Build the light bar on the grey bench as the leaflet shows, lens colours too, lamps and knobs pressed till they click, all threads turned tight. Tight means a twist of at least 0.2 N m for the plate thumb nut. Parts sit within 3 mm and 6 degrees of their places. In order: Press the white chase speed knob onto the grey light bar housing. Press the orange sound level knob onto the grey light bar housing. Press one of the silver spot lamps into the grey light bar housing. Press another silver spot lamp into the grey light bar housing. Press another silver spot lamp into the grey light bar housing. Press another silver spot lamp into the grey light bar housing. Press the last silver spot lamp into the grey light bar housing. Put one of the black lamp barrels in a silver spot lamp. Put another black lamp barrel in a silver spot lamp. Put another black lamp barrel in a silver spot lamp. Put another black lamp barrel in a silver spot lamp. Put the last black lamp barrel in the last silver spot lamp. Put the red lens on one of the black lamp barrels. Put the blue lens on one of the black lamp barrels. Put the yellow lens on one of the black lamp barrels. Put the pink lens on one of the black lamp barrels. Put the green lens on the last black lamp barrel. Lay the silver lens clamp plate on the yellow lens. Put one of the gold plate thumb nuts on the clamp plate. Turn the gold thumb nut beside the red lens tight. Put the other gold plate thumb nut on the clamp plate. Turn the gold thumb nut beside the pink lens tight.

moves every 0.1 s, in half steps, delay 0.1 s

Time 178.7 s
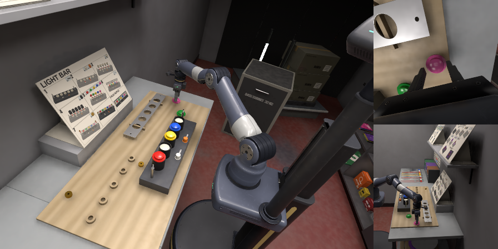C539 R513690542500600500519500598054e553608472

R501506498
hold
hold
R503498499500500500472
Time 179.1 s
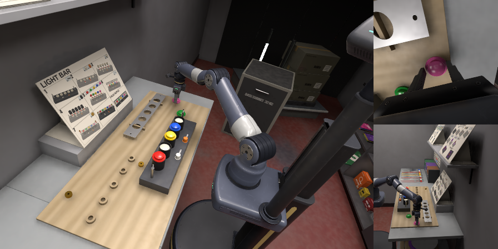C539 R513692542500600500519500598054e553609472

hold
hold
hold
hold
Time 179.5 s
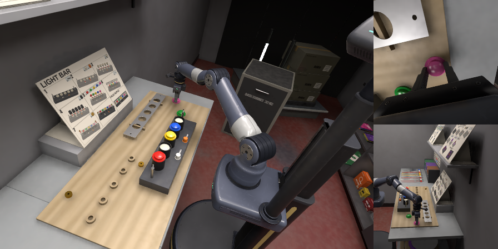C539 R513692542500600500519500598040e553609472

hold
R502478496500500500490
R501456492500500500490
R502430477500500500490
R502416457
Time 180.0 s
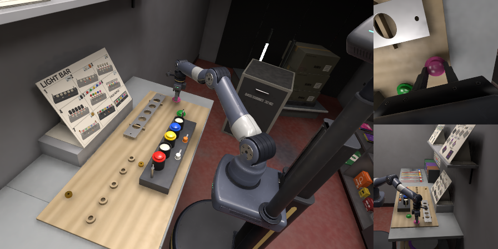C539 R513688542500600500519500598040e554606471

R504422432
R507438411
R507450400
R508456394
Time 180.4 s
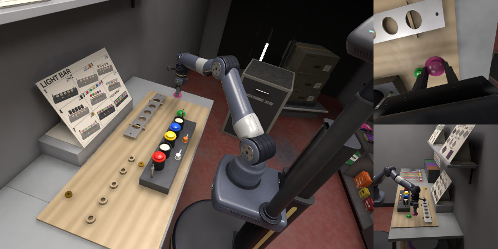C539 R514672528500600500519500598040e556587460

R507460396
R509460397
R509460397
R507460396
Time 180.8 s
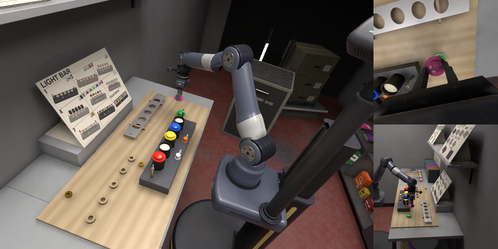C539 R515664505500600500519500598040e561570444

R507462396
R506462398
R507466396
R506478398
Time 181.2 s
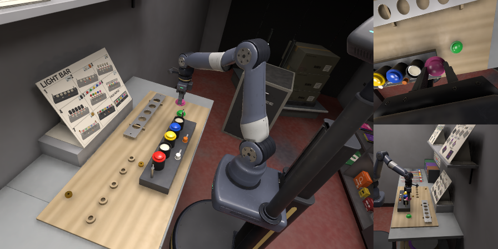C539 R517655483500600500519500598040e568559427

R505512415
R504544441
R501550468
R501538487
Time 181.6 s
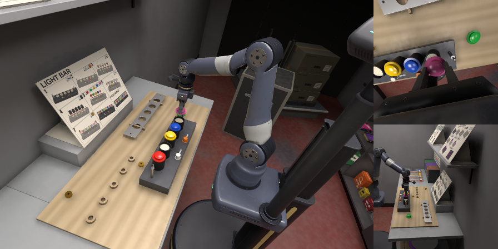C539 R518658464500600500519500598040e572554418

R501520498
hold
hold
hold
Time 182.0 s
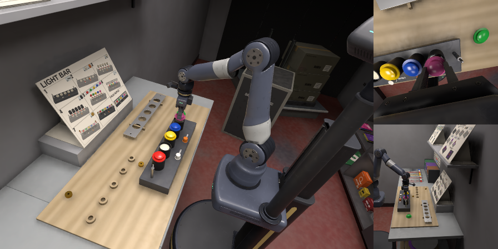C539 R518663463500600500519500598040e570555419

hold
hold
R501500503
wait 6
R500508500
R500514500502500501500
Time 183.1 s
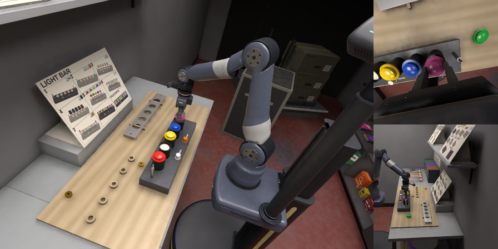C539 R518663463500600500519500598040e570555419

R502516501
R502512501
R502512501
R501510498
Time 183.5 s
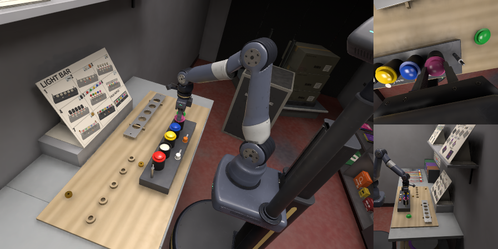C539 R518666463500600500519500598040e569556420

hold
hold
hold
R502502501500500500510
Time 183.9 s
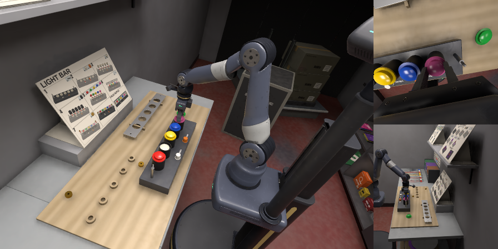C539 R518668463500600500519500598040e568556421

R502502501500500500509
hold
hold
R500488500
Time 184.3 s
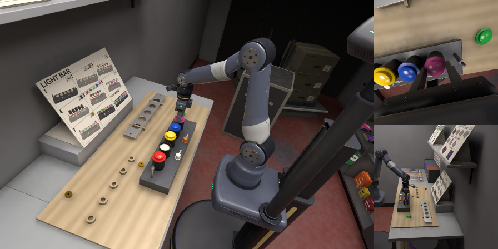C539 R518668463500600500519500598049e568556421

R500470500
R501448503499500502505
R502428510
R504440535
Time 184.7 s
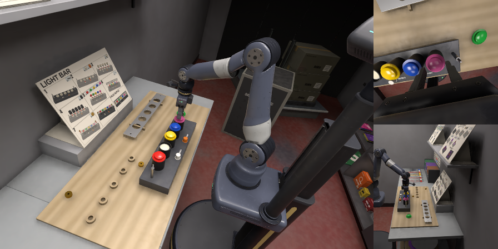C539 R518660464499600500519500598054e571555419

R508476567
R510510592
R511526603
R511530608
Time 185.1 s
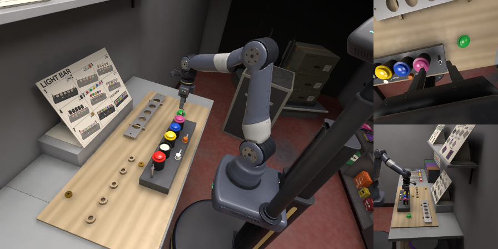C539 R519656479499600500519500598054e571556423

R511532608
R511540603
R510550592
R507568569
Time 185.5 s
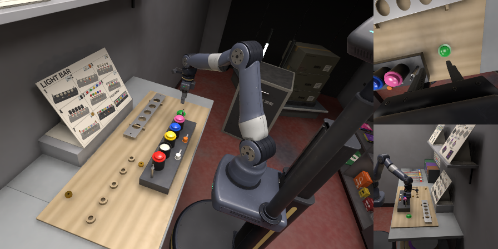C539 R521664502499600499519501598054e565565439

R503588532
R501584507
R503562499
R501534498
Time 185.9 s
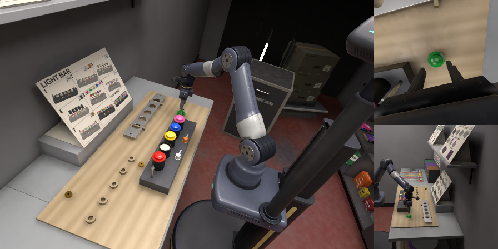C539 R522681509500600500519500598054e561574450

hold
R501500498
hold
hold
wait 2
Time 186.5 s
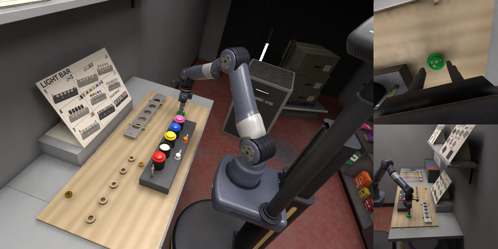C539 R522684509499600500519500598054e560576452

hold
R503508499
R502518501
R502528501501500498500
R502532501
R501528498
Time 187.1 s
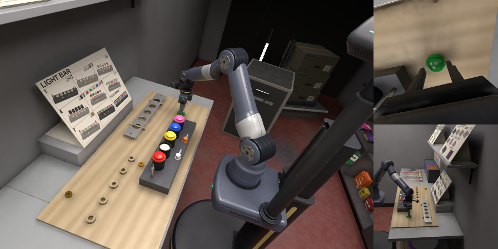C539 R522688509500600500519500598054e559578453

R501516498
R501506498
hold
hold
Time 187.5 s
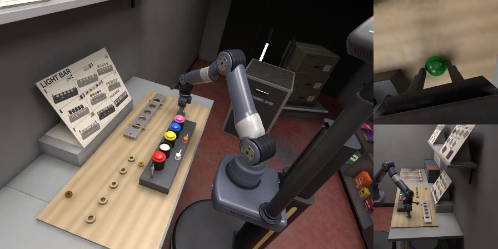C539 R522692509500600500519500598054e558580455

R502498501500500500472
hold
hold
R501500498
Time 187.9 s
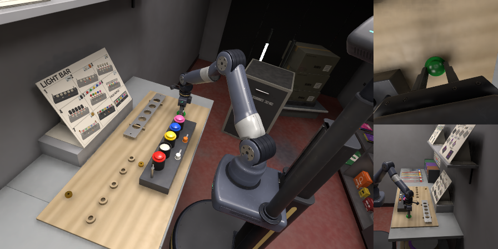C539 R522692509500600500519500598041e558580455

hold
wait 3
R501482498
R501458498
R500426500
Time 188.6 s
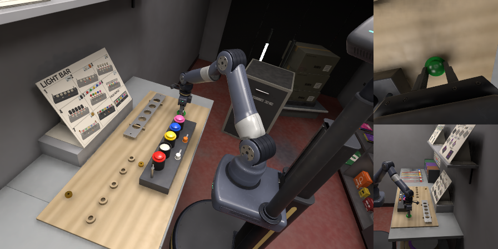C539 R522690509500600500519500598040e558579454

R502402501
R503390499
R501392494
R495408476
